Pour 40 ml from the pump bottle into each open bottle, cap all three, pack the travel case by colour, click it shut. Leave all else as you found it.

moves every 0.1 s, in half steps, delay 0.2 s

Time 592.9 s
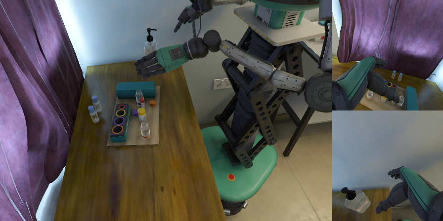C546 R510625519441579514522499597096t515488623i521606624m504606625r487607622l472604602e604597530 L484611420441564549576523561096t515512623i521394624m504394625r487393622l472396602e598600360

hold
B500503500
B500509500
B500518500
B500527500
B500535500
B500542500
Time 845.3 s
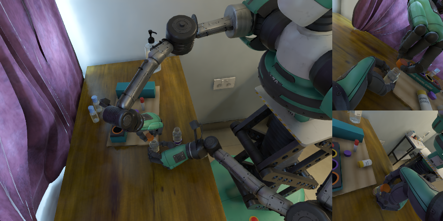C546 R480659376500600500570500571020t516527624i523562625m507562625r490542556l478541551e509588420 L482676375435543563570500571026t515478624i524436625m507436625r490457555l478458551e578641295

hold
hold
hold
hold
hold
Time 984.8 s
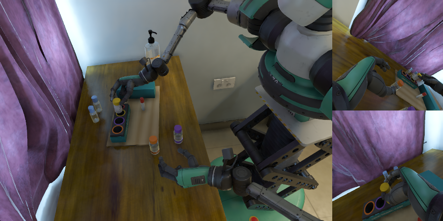C546 R444656420455554429415497552026t515525624i524566625m506566625r490543556l478542551e535595499 L498655352449524583585500553054t515488625i524418626m506419625r490460566l478461559e602622270

hold
hold
hold
hold
hold
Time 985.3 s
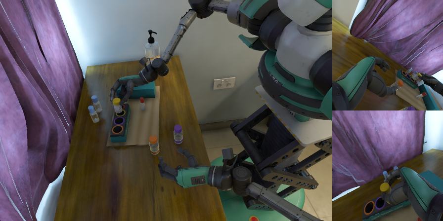C546 R444656420455554429415497552026t515525624i524566625m506566625r490543556l478542551e535595499 L498655352449524583585500553054t515488625i524418626m506419625r490460566l478461559e602622270

hold
hold
hold
hold
hold
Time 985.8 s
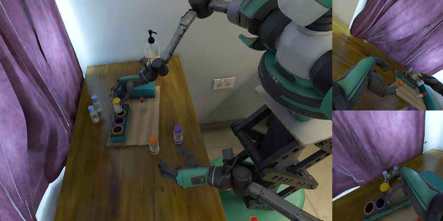C546 R444656420455554429415497552026t515525624i524566625m506566625r490543556l478542551e535595499 L498655352449524583585500553054t515488625i524418626m506419625r490460566l478461559e602622270

hold
hold
hold
hold
hold
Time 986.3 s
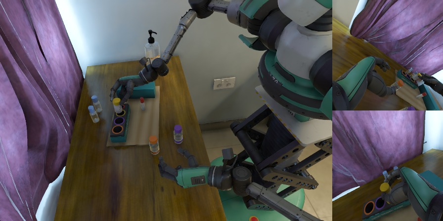C546 R444656420455554429415497552026t515525624i524566625m506566625r490543556l478542551e535595499 L498655352449524583585500553054t515488625i524418626m506419625r490460566l478461559e602622270

hold
hold
hold
hold
hold
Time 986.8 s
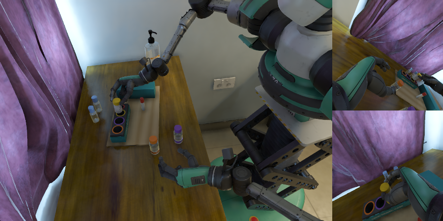C546 R444656420455554429415497552026t515525624i524566625m506566625r490543556l478542551e535595499 L498655352449524583585500553054t515488625i524418626m506419625r490460566l478461559e602622270

Rt503514497
hold
hold
hold
hold
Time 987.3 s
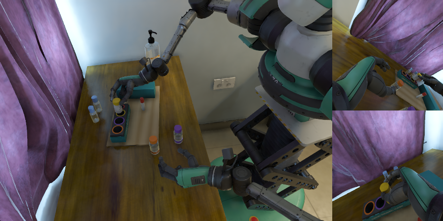C546 R444656420455554429415497552026t516525624i524566625m506565625r490543556l478542551e535595499 L498655352449524583585500553054t515488625i524418626m506419625r490460566l478461559e602622270

hold
hold
hold
hold
hold
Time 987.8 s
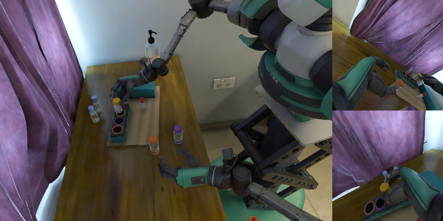C546 R444656420455554429415497552026t516525624i524566625m506565625r490543556l478542551e535595499 L498655352449524583585500553054t515488625i524418626m506419625r490460566l478461559e602622270

hold
Rt500514497
hold
hold
hold
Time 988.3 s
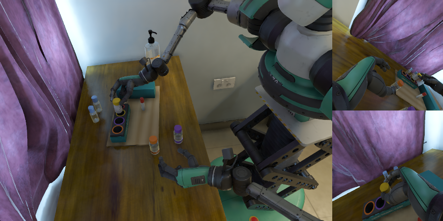C546 R444656420455554429415497552026t515525624i524566625m506565625r490543556l478542551e535595499 L498655352449524583585500553054t515488625i524418626m506419625r490460566l478461559e602622270

hold
hold
hold
hold
hold
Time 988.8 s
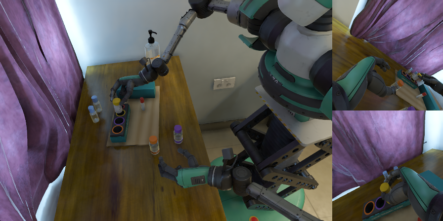C546 R444656420455554429415497552026t515525624i524565625m506565625r490543556l478542551e535595499 L498655352449524583585500553054t515488625i524418626m506419625r490460566l478461559e602622270

R502504499500500494500
R505510497501500490500
R503512497500500492500
R502514499501500496500e499512498
R500514500e502516501
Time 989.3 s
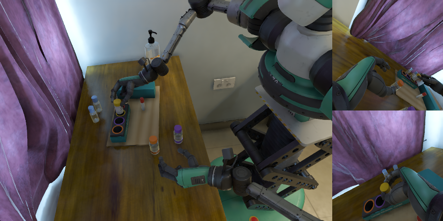C546 R445657420457556429415501552026t515525624i524565625m506565625r490543556l478542551e535594499 L498655352449524583585500553054t515488625i524418626m506419625r490460566l478461559e602622270

R499512502
hold
hold
hold
hold
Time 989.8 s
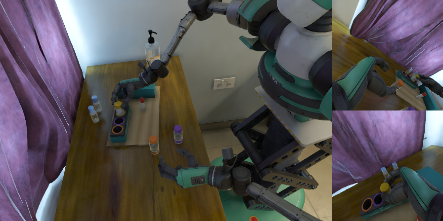C546 R445660420458557430415502553026t515525624i524565625m506565625r490543556l478542551e535597498 L498655352449524583585500553054t515488625i524418626m506419625r490460566l478461559e602622270

hold
hold
hold
hold
hold
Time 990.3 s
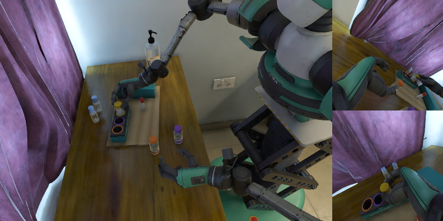C546 R445660420458557430415502553026t515525624i524565625m506565625r490543556l478542551e535597498 L498655352449524583585500553054t515488625i524418626m506419625r490460566l478461559e602622270

hold
hold
hold
hold
hold
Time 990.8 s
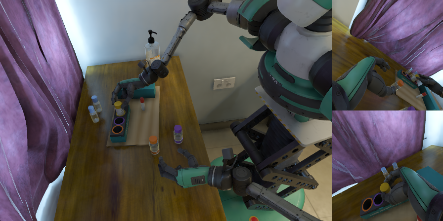C546 R445660420458557430415502553026t515525624i524565625m506565625r490543556l478542551e535597498 L498655352449524583585500553054t515488625i524418626m506419625r490460566l478461559e602622270

hold
hold
hold
hold
hold
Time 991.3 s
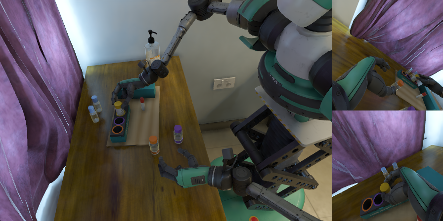C546 R445660420458557430415502553026t515525624i524565625m506565625r490543556l478542551e535597498 L498655352449524583585500553054t515488625i524418626m506419625r490460566l478461559e602622270

hold
hold
hold
hold
hold
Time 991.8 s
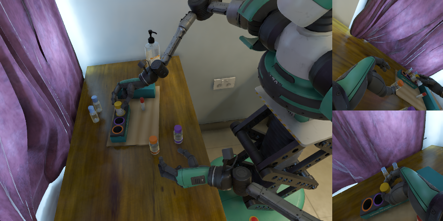C546 R445660420458557430415502553026t515525624i524565625m506565625r490543556l478542551e535597498 L498655352449524583585500553054t515488625i524418626m506419625r490460566l478461559e602622270

hold
hold
hold
hold
hold
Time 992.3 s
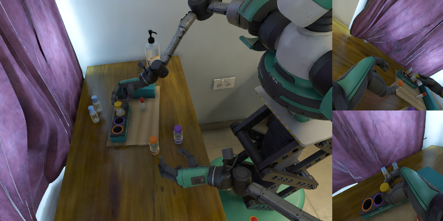C546 R445660420458557430415502553026t515525624i524565625m506565625r490543556l478542551e535597498 L498655352449524583585500553054t515488625i524418626m506419625r490460566l478461559e602622270

hold
hold
hold
hold
hold
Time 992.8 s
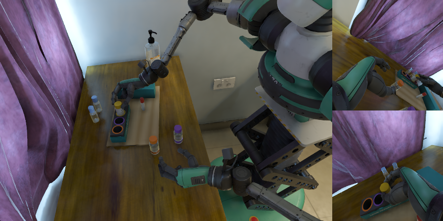C546 R445660420458557430415502553026t515525624i524565625m506565625r490543556l478542551e535597498 L498655352449524583585500553054t515488625i524418626m506419625r490460566l478461559e602622270

hold
Rt502514497i498492498m501495499
hold
hold
hold
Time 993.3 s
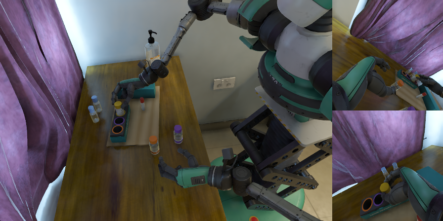C546 R445660420458557430415502553026t515525624i523566625m507566626r490543556l478542551e535597498 L498655352449524583585500553054t515488625i524418626m506419625r490460566l478461559e602622270

hold
hold
hold
hold
hold
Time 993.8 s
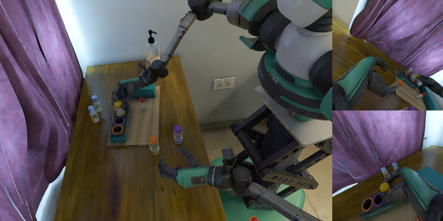C546 R445660420458557430415502553026t515525624i523566625m507566626r490543556l478542551e535597498 L498655352449524583585500553054t515488625i524418626m506419625r490460566l478461559e602622270

hold
hold
hold
hold
hold
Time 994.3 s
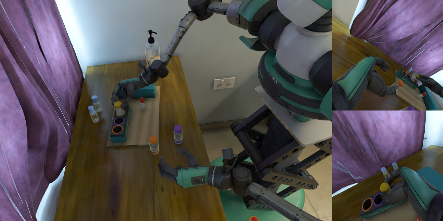C546 R445660420458557430415502553026t515525624i523566625m507566626r490543556l478542551e535597498 L498655352449524583585500553054t515488625i524418626m506419625r490460566l478461559e602622270

hold
Rm499494498
hold
hold
hold
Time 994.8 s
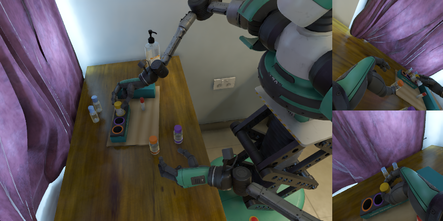C546 R445660420458557430415502553026t515525624i523566625m507566626r490543556l478542551e535597498 L498655352449524583585500553054t515488625i524418626m506419625r490460566l478461559e602622270

hold
hold
hold
hold
hold
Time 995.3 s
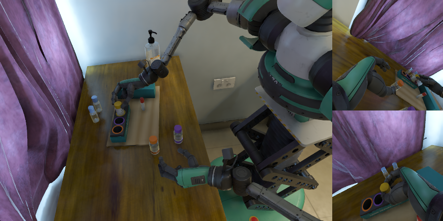C546 R445660420458557430415502553026t515525625i523566625m506565626r490543556l478542551e535597498 L498655352449524583585500553054t515488625i524418626m506419625r490460566l478461559e602622270

hold
hold
hold
hold
hold
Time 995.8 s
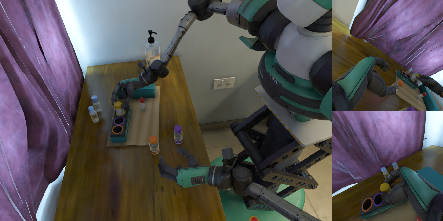C546 R445660420458557430415502553026t515525625i523566625m506565626r490543556l478542551e535597498 L498655352449524583585500553054t515488625i524418626m506419625r490460566l478461559e602622270

hold
R502514499
R502526499499500502500e501522496
R501530498i500493498e500526494
R500526500499500502500e501520496
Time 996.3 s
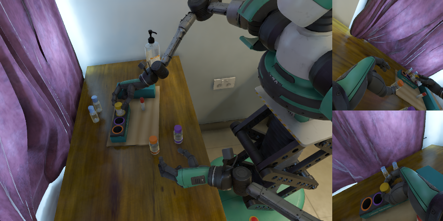C546 R445662420458557430415502553026t515525625i523566625m506565626r490543556l478542551e535597498 L498655352449524583585500553054t515488625i524418626m506419625r490460566l478461559e602622270

R502514501
R502504501
hold
R500500500
hold
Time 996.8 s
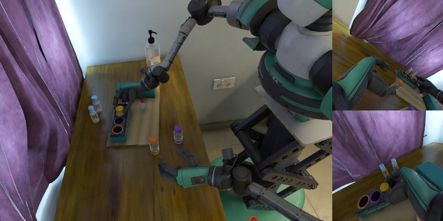C546 R445666420457556430415501553026t515525625i524566625m506565626r490543556l478542551e535601497 L498655352449524583585500553054t515488625i524418626m506419625r490460566l478461559e602622270

hold
hold
hold
hold
hold
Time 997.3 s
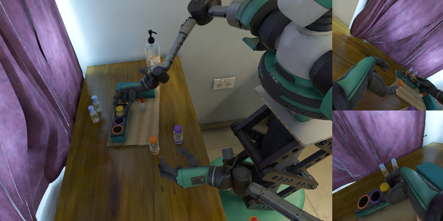C546 R445667420457556430415501553026t515525625i524566625m506565626r490543556l478542551e535602497 L498655352449524583585500553054t515488625i524418626m506419625r490460566l478461559e602622270

hold
hold
hold
hold
hold
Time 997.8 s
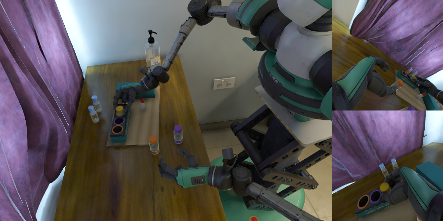C546 R445667420457556430415501553026t515525625i524566625m506565626r490543556l478542551e535602497 L498655352449524583585500553054t515488625i524418626m506419625r490460566l478461559e602622270

hold
hold
hold
hold
hold
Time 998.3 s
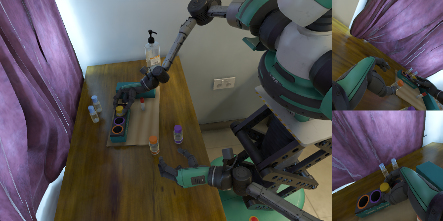C546 R445667420457556430415501553026t515525625i524566625m506565626r490543556l478542551e535602497 L498655352449524583585500553054t515488625i524418626m506419625r490460566l478461559e602622270

hold
hold
Rt501514497m500493497
hold
hold
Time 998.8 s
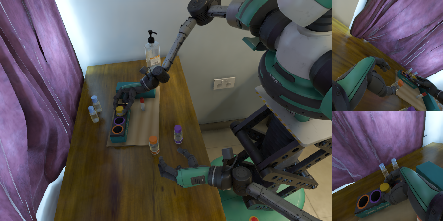C546 R445667420457556430415501553026t515525625i524566625m506565625r490543556l478542551e535602497 L498655352449524583585500553054t515488625i524418626m506419625r490460566l478461559e602622270

hold
hold
hold
hold
hold
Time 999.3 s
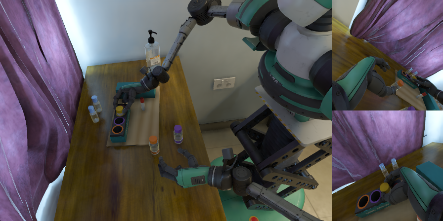C546 R445667420457556430415501553026t515525625i524565625m507565625r490543556l478542551e535602497 L498655352449524583585500553054t515488625i524418626m506419625r490460566l478461559e602622270

Rt501510498i499495499m500496499
Rt500503500i500499500m500499500
Rt500499500i500501500m500501500
Rt500499500i500501500m500501500
Rt500498500i500502500m500502500
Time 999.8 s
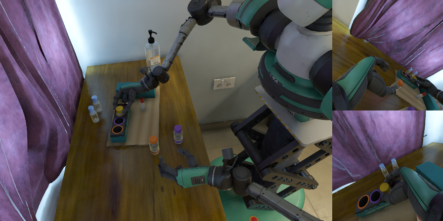C546 R445667420457556430415501553027t515524625i524566626m507566626r490543556l478542551e535602497 L498655352449524583585500553054t515488625i524418626m506419625r490460566l478461559e602622270

Rt500498500i500503500m500502500
Rt500495500i500506500m500507500r500499502l500499501
Rt500490500i500511500m500512500r500499504l500499503
Rt500488500i500514500m500515500l501497504
Rr500499506l501498505
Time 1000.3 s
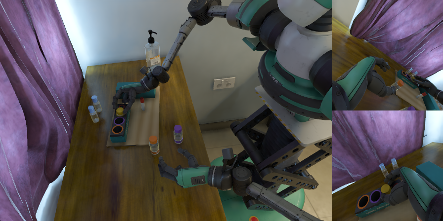C546 R445667420457556430415501553041t515518625i524573626m507574626r490542558l478541552e535602497 L498655352449524583585500553054t515488625i524418626m506419625r490460566l478461559e602622270

Rl500499502
Rr500500504l500500502
Rr500500502l501500502
Rr500500502l501500502
hold
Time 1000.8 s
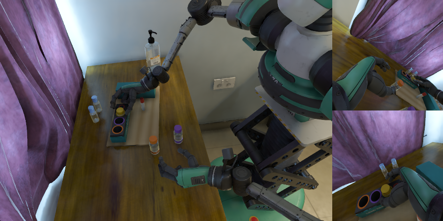C546 R445667420457556430415501553060t515509625i524584626m507584626r490541564l478539556e535602497 L498655352449524583585500553054t515488625i524418626m506419625r490460566l478461559e602622270

Rr500499501l500500502
hold
hold
R500494500
R503478505
